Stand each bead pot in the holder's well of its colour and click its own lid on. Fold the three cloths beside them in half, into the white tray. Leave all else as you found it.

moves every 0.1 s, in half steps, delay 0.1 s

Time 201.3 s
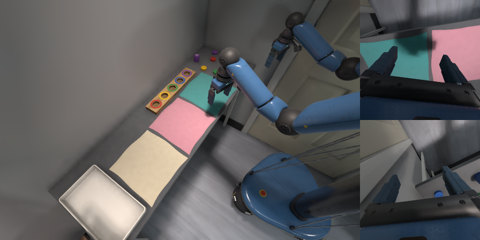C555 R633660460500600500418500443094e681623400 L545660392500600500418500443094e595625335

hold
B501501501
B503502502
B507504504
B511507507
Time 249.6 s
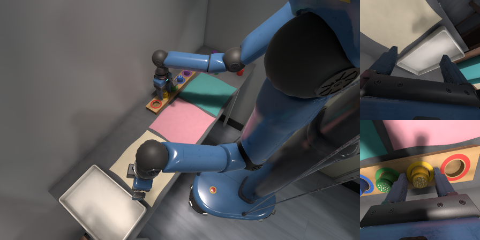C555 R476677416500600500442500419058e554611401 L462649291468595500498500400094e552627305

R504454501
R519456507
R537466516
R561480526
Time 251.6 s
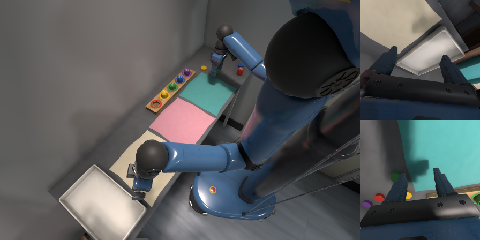C555 R552666449499600500442499419058e605628392 L462649291468595501498500400094e552627305

R587500539
R587500539
R588500538
R586500538
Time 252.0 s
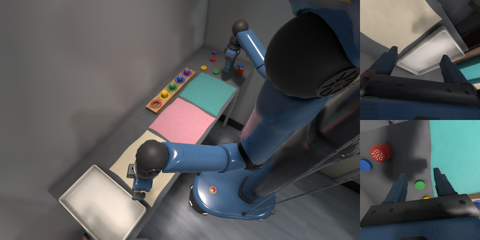C555 R572666457499600500442499419058e607628388 L462649291468595501498500400094e552627305

R581502537
R567510531
R548516522
R526518514
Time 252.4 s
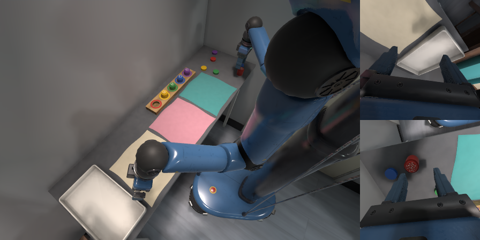C555 R589667464499600500442499419058e607628389 L462649291468595501498500400094e552627305

R509516505
R501510501
hold
hold
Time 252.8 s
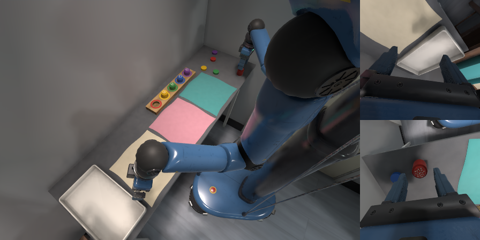C555 R593670466500600500442500419058e606628389 L462649291468595501498500400094e552627305

R500506500
R500512500
R500520500
R500528500
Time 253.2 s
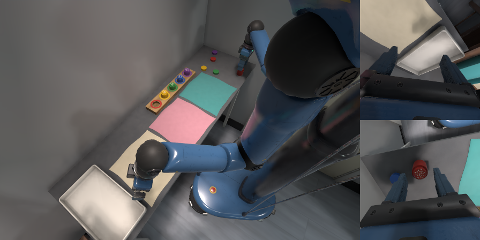C555 R592672466500600500442500419058e607628389 L462649291468595500498500400094e552627305

R501530501
R501528501
R500522500
R501516499
